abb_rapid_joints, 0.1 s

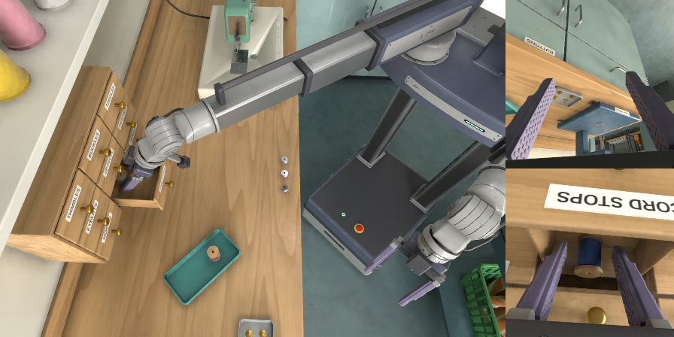R joints 12 169 195 -21 -60 38, 898 -429 174, 42 -41 -81, 70 71 0, 50. L joints 0 9 40 0 -60 0, 618 170 161, 50 0 -87, 0 100 0, 80. Torso joints 758. Camera 901 51 888, -31 -35 -88, -74 67 -1
T_ROB_R: MoveAbsJ [12.2,169.2,195.4,-21.1,-60.2,38.2], vmax, fine, tool0;
T_ROB_R: g_MoveTo 50.4;
T_ROB_L: MoveAbsJ [0.0,9.1,39.6,-0.1,-60.0,0.1], vmax, fine, tool0;
T_ROB_L: g_MoveTo 80.0;
Set_torso [758.5];

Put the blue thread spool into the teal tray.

T_ROB_R: MoveAbsJ [12.5,174.6,200.7,-21.6,-59.9,37.8], vmax, fine, tool0;
